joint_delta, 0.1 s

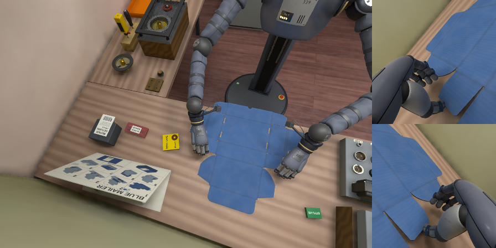R joints 54 22 -50 54 66 -40 -21, 738 -147 35, 19 12 -97, 80 55 23, 41, tips 13 19 124, 21 75 126, 4 75 125, -12 75 122, -28 77 109. L joints 53 40 -66 81 37 -40 34, 679 205 34, 21 -4 -98, -94 26 -22, 41, tips 14 -19 124, 21 -75 125, 4 -75 126, -12 -75 122, -28 -77 109. Torso joints 695. Base. Camera 962 -24 929, -30 -27 -91, -44 89 -11

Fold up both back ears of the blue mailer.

R483516500545505492505485t511506499i500499500m500499500r500500500l500500500 L464523521573443465569485t510494500i500500500m500500500r500500500l500500500 B500500500
